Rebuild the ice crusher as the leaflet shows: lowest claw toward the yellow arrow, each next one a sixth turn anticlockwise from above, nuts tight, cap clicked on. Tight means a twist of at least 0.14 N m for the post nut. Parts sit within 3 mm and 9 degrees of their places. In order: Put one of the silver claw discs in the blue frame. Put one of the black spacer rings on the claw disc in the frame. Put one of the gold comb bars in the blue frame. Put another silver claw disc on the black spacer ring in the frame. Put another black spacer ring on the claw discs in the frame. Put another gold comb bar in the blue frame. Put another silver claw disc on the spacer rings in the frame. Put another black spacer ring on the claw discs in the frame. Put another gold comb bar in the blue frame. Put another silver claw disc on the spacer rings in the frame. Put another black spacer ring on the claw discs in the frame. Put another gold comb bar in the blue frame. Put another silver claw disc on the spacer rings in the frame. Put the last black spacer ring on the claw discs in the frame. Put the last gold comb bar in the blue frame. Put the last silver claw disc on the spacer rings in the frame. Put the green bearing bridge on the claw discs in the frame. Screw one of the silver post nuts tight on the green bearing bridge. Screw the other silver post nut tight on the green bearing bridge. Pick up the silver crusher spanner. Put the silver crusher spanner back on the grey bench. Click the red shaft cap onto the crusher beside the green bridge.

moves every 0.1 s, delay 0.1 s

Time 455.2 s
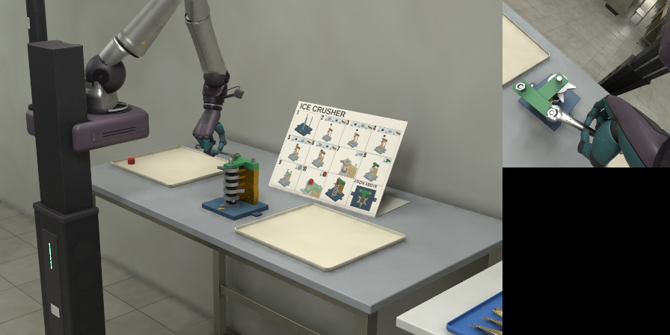C517 R476663827529594520440534428002t517533607i519555609m507545562r490543556l478542551e457532796

R502499502500505500500
R502499502500505500500
R501500502
hold
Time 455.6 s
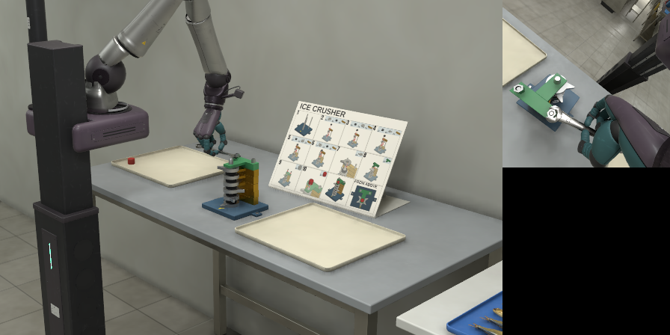C517 R476663827530594518436534431002t517534607i519555609m507545562r490543556l478542551e457532796

hold
hold
hold
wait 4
R501499501501503500500
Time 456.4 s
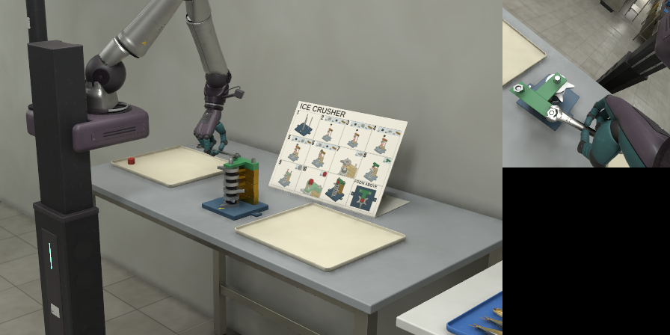C517 R477663827530594518436534431002t517533607i519555609m507545562r490543556l478542551e457532796

R502499502501505500500
R502499502500505500500
R502500502500504499500
hold
